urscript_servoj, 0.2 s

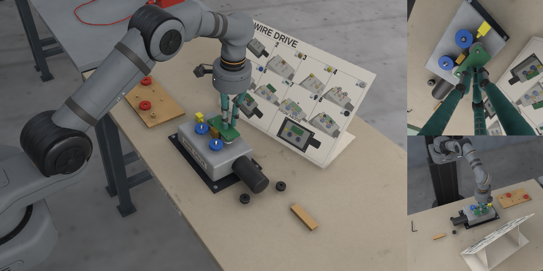R joints -3 -6 52 64 -21 74 -5, 686 81 107, 1 0 -100, 12 99 0, 15. Torso joints 801. Base. Camera 161 -584 877, 39 60 -70, 84 -54 2
servoj([-0.0508, -0.1053, 0.9155, 1.1206, -0.3666, 1.2969, -0.0852])
rq_move(226)
set_torso([0.801])
set_base([0.000, 0.000, 0.0000])

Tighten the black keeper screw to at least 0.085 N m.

servoj([-0.0027, -0.1677, 0.9183, 1.1148, -0.3647, 1.2990, -0.5352])
